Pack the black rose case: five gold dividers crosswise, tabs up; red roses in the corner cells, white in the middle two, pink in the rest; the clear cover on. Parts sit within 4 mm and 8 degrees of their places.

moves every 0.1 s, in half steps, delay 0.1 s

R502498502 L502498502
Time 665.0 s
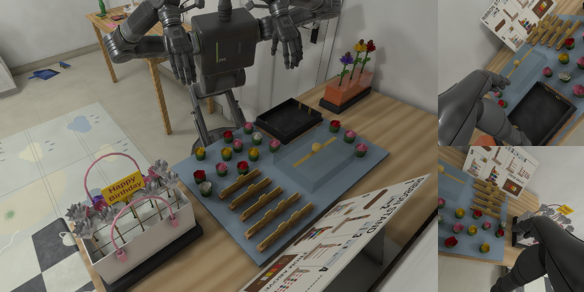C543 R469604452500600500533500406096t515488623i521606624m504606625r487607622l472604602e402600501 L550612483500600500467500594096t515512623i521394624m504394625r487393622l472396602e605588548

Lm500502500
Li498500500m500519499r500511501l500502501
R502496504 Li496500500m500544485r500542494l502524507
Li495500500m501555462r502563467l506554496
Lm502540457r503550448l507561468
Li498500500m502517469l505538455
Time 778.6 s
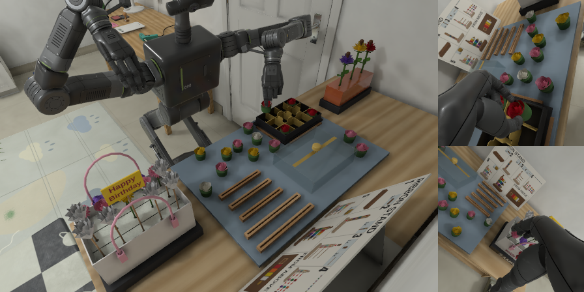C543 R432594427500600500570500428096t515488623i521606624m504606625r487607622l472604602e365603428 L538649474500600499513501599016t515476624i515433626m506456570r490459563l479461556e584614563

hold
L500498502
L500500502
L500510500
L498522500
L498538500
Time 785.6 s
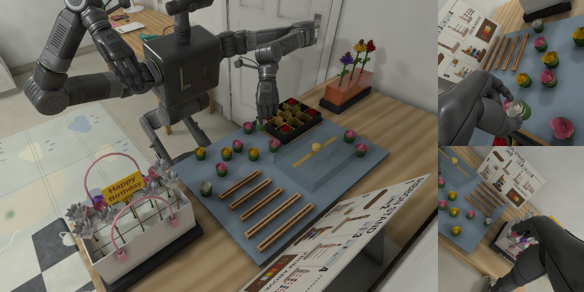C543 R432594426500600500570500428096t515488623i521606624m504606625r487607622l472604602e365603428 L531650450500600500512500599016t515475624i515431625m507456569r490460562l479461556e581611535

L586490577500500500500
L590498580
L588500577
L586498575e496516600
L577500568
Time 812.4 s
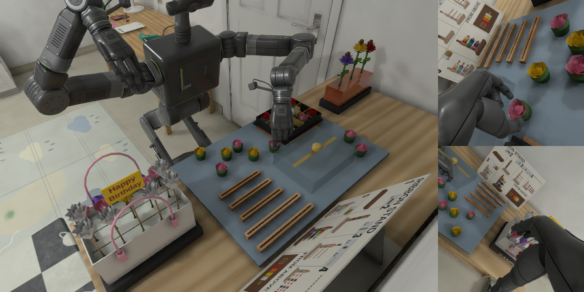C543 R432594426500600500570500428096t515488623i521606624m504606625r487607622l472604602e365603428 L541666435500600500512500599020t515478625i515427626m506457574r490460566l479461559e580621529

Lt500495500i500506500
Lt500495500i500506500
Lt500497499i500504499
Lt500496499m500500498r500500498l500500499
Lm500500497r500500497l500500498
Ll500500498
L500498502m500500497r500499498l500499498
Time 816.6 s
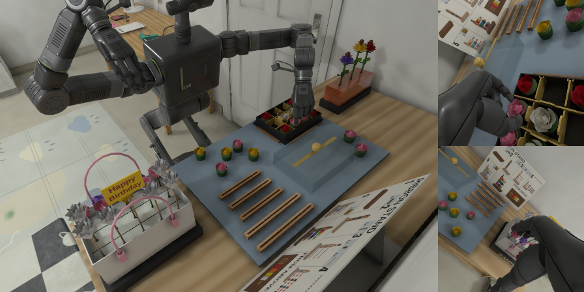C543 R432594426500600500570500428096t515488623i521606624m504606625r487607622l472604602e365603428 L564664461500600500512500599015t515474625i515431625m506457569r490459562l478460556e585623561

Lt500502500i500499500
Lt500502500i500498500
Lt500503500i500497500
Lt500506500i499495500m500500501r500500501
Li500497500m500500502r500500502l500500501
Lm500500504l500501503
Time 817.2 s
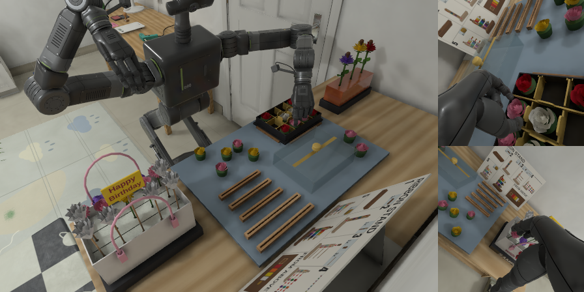C543 R432594426500600500570500428096t515488623i521606624m504606625r487607622l472604602e365603428 L564664461500600500512500599021t515478625i515427625m506457570r490459562l478460556e585623561

Lr500500502
Lr500500502
Lm500500501
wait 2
L500482502
L500468502
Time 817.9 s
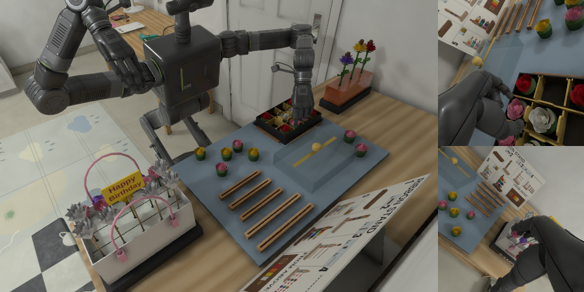C543 R432594426500600500570500428096t515488623i521606624m504606625r487607622l472604602e365603428 L564663461500600500512500599025t515482625i515425625m506457574r490459565l478461559e585623561

L502456502r500500501
L508458501500496500500
L529464490500490500500
L554476482500482500500t500502500i500497500
L582486473500474500500
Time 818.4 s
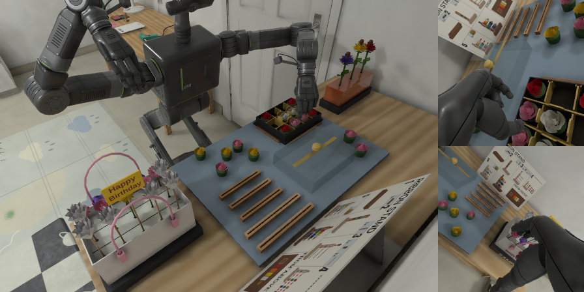C543 R432594426500600500570500428096t515488623i521606624m504606625r487607622l472604602e365603428 L569655459500600500506500600026t515482625i515425625m506457574r490459566l478461559e585620559

L601492466500468500500t500502500
L607496463500466500500e499492468
L609498463498464498500e499492462
L607498463498464498500e497492458
L603500466500466498500e496498450
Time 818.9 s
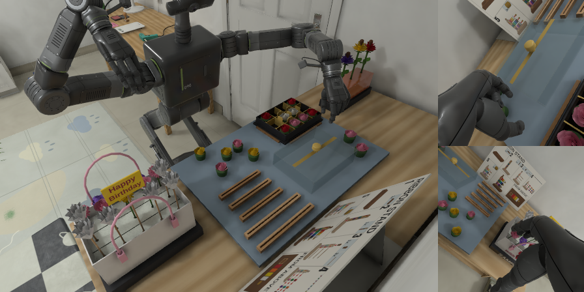C543 R432594426500600500570500428096t515488623i521606624m504606625r487607622l472604602e365603428 L592654451500600500481500598029t515484625i515422625m506457574r490459566l478461559e585619553

L589500469500472498500e494494451
L572506478500478498500
L547512486498484498500
L527514492
L510512497
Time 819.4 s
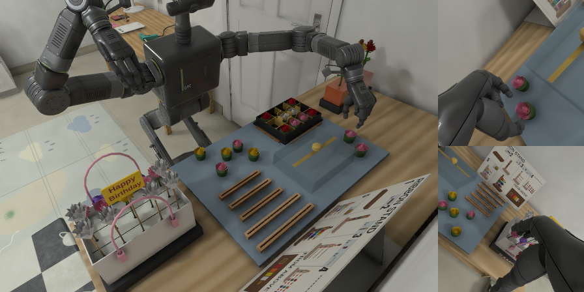C543 R432594426500600500570500428096t515488623i521606624m504606625r487607622l472604602e366603427 L611656444500600500462500592029t515484625i515422625m506457574r490459566l478461559e584619543

hold
hold
L498496502500498500500
hold
hold
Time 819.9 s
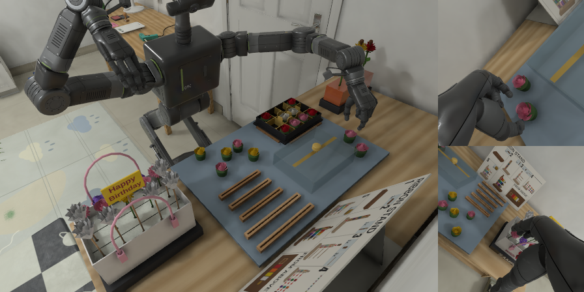C543 R432594426500600500570500428096t515488623i521606624m504606625r487607622l472604602e366603427 L611657444500600500461500592029t515484625i515422625m506457574r490459566l478461559e583620542

hold
L502508500
L502520498
L502534496
L500538498t501496500i500503500
L500534500t501494500i500505500
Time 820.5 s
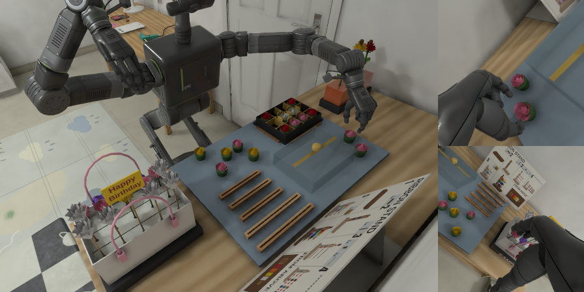C543 R432594426500600500570500428096t515488623i521606624m504606625r487607622l472604602e366603427 L612662443500600500461500592029t515484625i515422625m506457574r490459566l478461559e584622541

L500522502t500494500i500505500
Lt500495500i500505500
Lt500496500i500505500
L498498502t500496500i500505500
Lt500495500i500505500
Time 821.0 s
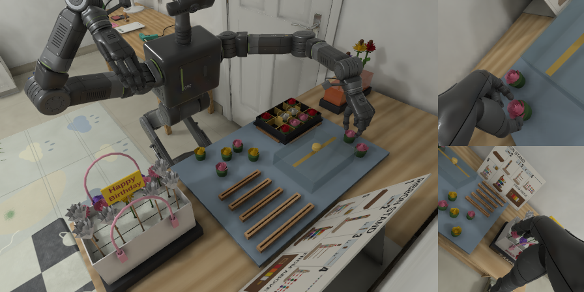C543 R432594426500600500570500428096t515488623i521606624m504606625r487607622l472604602e366603427 L612666443500600500461500592018t515476625i515429626m506457574r490459566l478461559e584624541

Lt500497499i500503499r500500499
Lt500497499i500503499m500499498r500500498l501500498
Lm500500497r500500497
L500498502t500495499i500505499r500500497l500500498
Lm500500498l500499498
L500488502
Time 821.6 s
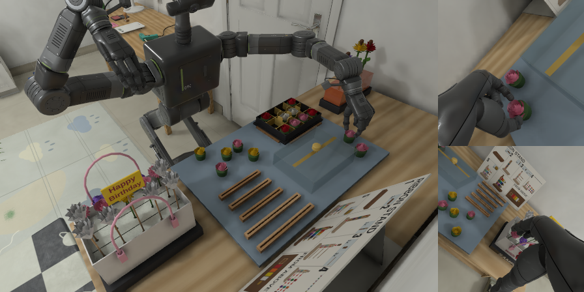C543 R432594426500600500570500428096t515488623i521606624m504606625r487607622l472604602e366603427 L612666443500600500461500592016t515475624i515430625m506457571r491459563l479461557e584624541

L500472502
L498448504500502500500
L493426507e496466502
L480420524500508500500e501464518
L462430547500516500500e504472546
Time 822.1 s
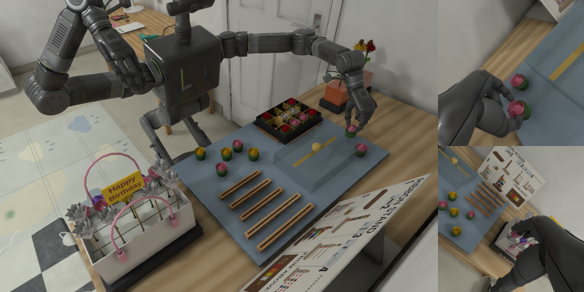C543 R432594426500600500570500428096t515488623i521606624m504606625r487607622l472604602e365603428 L611658444500600500461500592016t515475624i515431625m506456570r491459562l479460556e583620541

L446458572500524500500e508490577
L433474587500530500500
L426492598500532500500
L422498600500534502500
L422500598500534502500
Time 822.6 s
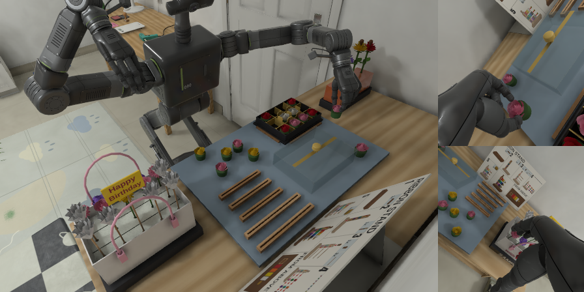C543 R432594426500600500570500428096t515488623i521606624m504606625r487607622l472604602e365603428 L598648460501600500480501598016t515475624i515431625m506456570r491459562l479460556e585618559

L422500596502534502500
L429500589502530500500
L440500575502526500500
L453504558502520502500
L469508540500514502500
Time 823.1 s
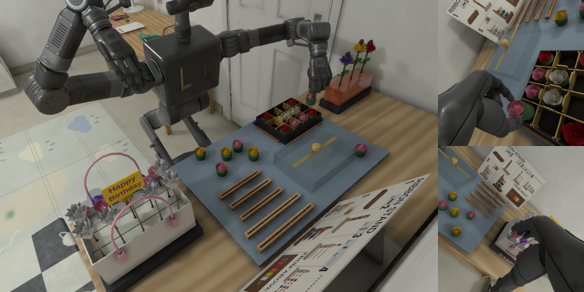C543 R432593427500600500570500428096t515488623i521606624m504606625r487607622l472604602e365603428 L581648482501600500506500600016t515475624i515431625m506456570r491459562l479460556e582621581

L482508521500508502500
hold
L498500502
hold
hold
L500510500
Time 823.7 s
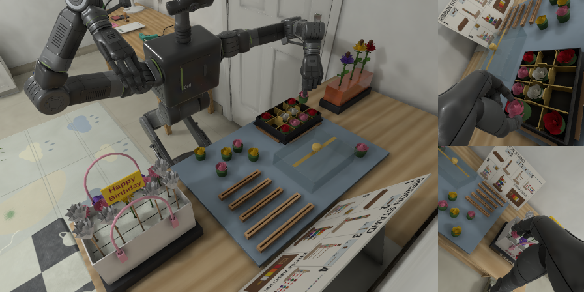C543 R432594427500600500570500428096t515488623i521606624m504606625r487607622l472604602e365603428 L577650487500600500513500599015t515475624i515431625m506456570r491459562l479460556e580623586

L498522500
L498540500
L498548500e497506508
L498550502e495504512
L500540502
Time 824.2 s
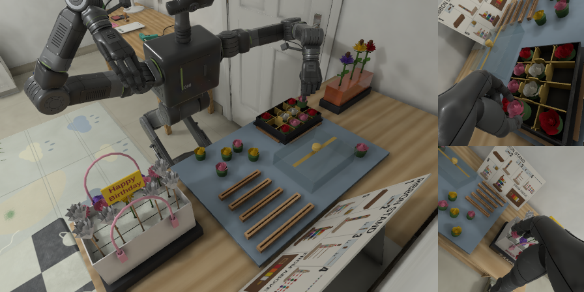C543 R432594427500600500570500428096t515488623i521606624m504606625r487607622l472604602e365603428 L576658487500600500513500599015t515475624i515431625m506456570r491459562l479460556e579624587

L500528502
L500524502t501497500i500503500m500500499r500500499
L500512500t500499500i500501500m500500499r500500499
Lt500501500i500499500m500500501r500500501
Lt500501500i500499500m500500501r500500501
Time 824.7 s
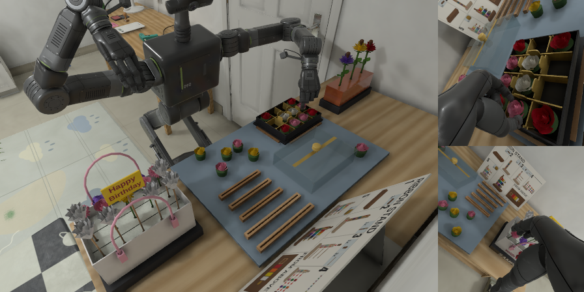C543 R432594427500600500570500428096t515488623i521606624m504606625r487607622l472604602e365603428 L577664487500600500513500599016t515475625i515431625m506456569r491459562l479460556e579625588

Lt500502500i500498500
Lt500503500i500497500
Lt500505500i500495500l500500501
Li500497500m500500502r500500502l500500502
Lt500503500i500498500m500500503l500501503
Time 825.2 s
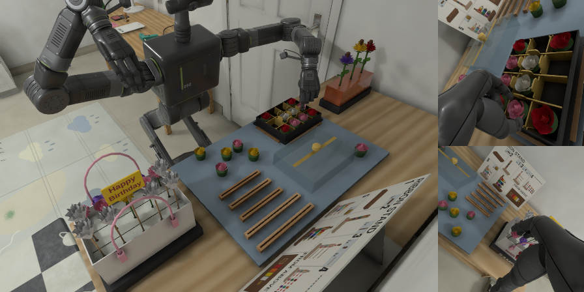C543 R432593427500600500570500428096t515488623i521606624m504606625r487607622l472604602e365603428 L576664487500600500513500599023t515479625i515426625m506456570r491459563l479460556e579625588

Lm500500503
Lm500500502r499500502
Ll500500501
Lm500500501
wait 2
L500484500
L500468500
L498456498
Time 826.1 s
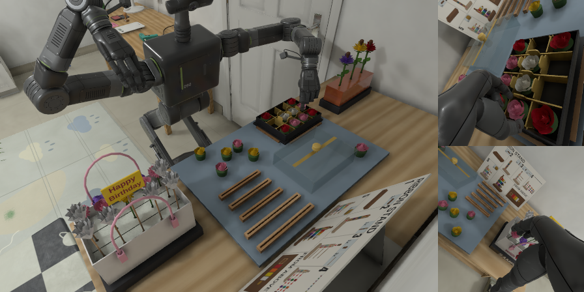C543 R432593427500600500570500428096t515488623i521606624m504606625r487607622l472604602e365603428 L577662487500600500513500599025t515481624i515425625m506457574r490459566l478461560e579624588

L492456495500498500500
L473464482
L453476466500498500500t501503500i500498500
L430486448500496500500i500497500e518488445
L415492437i500498500e520482427
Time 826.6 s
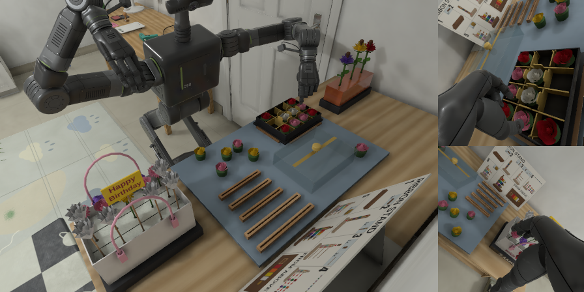C543 R432593427500600500570500428096t515488623i521606624m504606625r487607622l472604602e365603428 L570654483500600500511500599027t515483624i515424625m506457574r490459566l478461560e582622581

L405498432500496500500t500501500e519482415
L403498430500494500500e516482405
L405498432500494500500e510480398
L405498432500494500500
L405498432500494500500
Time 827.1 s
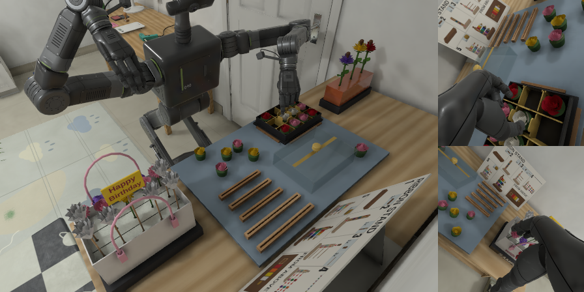C543 R432594426500600500570500428096t515488623i521606624m504606625r487607622l472604602e366603427 L547654466500600500507500600029t515484624i515422625m506457574r490459566l478461560e585617557

L405498432
L405498432498496500500
L407498432498494500500e467476385
L407498434498494500500e459474388
L413498437500494500500
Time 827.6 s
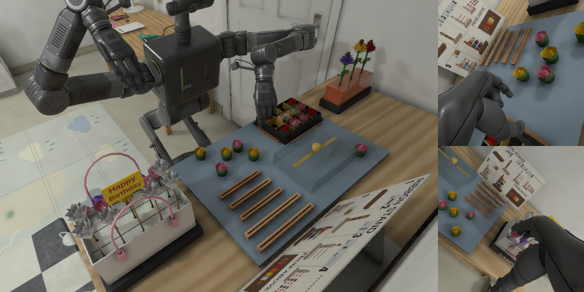C543 R432594426500600500570500428096t515488623i521606624m504606625r487607622l472604602e365603428 L524654449500600500502500600029t515484624i515422625m506457574r490459566l478461560e578612527

L424504448
L439508457498496502500
L462512473
L479514488
L492508497
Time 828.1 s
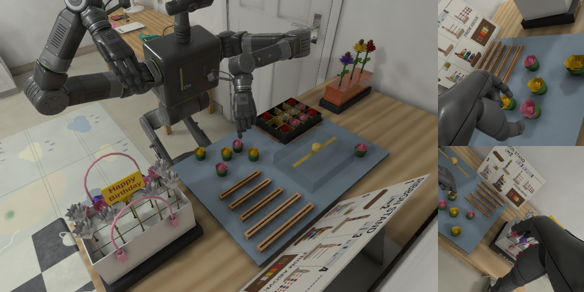C543 R432594426500600500570500428096t515488623i521606624m504606625r487607622l472604602e365603428 L509656438500600500499500600029t515484624i515422625m506457574r490459566l478461560e571612513

hold
L500498502
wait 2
L500508502
L500520502
L500532502
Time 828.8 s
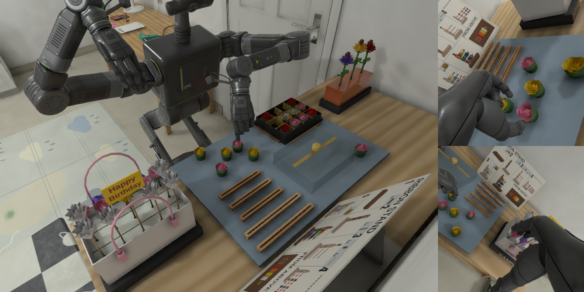C543 R432594426500600500570500428096t515488623i521606624m504606625r487607622l472604602e365603428 L508658437500600500499500600029t515484624i515422625m506457574r490459566l478461560e570614512

L500536502t500497500i500503500
L498534502t500495500i500505500e500514496
L498524504t500495500i500505500
Lt500495500i500505500
Lt500496500i500505500
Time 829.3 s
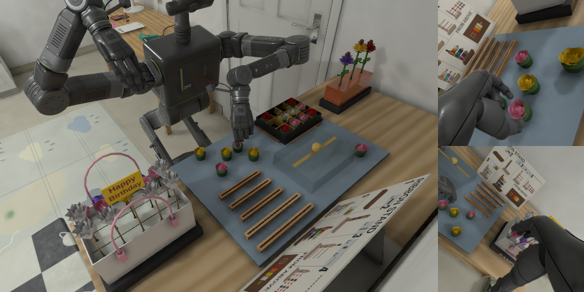C543 R432594426500600500570500428096t515488623i521606624m504606625r487607622l472604602e366603428 L507666437500600500499500600022t515479625i515427625m506457574r490459566l478461560e570617511

L502498502t500496500i500505500
Lt500496500i500505500
Lt500499500i500502500
Lt500496499i500504499m500500498r500500499l501500499
Lm500500497r500500497l501500498
Lt500494499i500505499m500500497l500500497
Lm500500497r500500497
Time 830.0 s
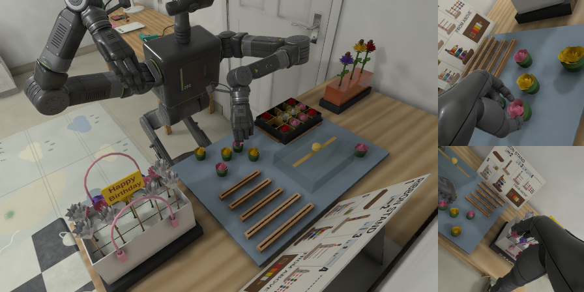C543 R432594426500600500570500428096t515488623i521606624m504606625r487607622l472604602e366603428 L508666437500600500499500600017t515476624i515432625m506457572r490460564l479461558e570617511

hold
hold
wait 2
L500482504
L502462504
L505434506
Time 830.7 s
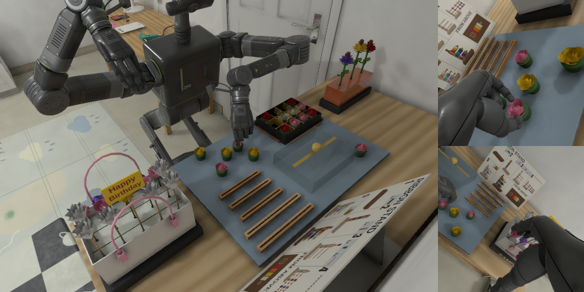C543 R432594426500600500570500428096t515488623i521606624m504606625r487607622l472604602e366603428 L508664437500600500499500600015t515475624i515432626m506457570r490460562l478461556e570617511

L515418513500502500500
L540424529500504498500
L566444548500506500500e536480573
L587468563500508500500e548498598
L598486572500510500500e549514612
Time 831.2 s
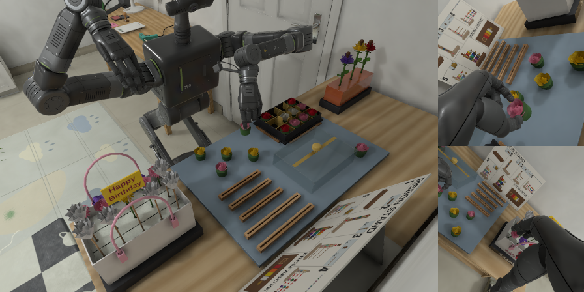C543 R432594426500600500570500428096t515488623i521606624m504606625r487607622l472604602e366603428 L519648445500600500503500600015t515475624i515432626m506457570r490460562l478461556e577610525

L602496575500510500500e543524618
L599498570502510500500e533524615
L587500563502510500500
L570502552500508500500
L549506536500506500500
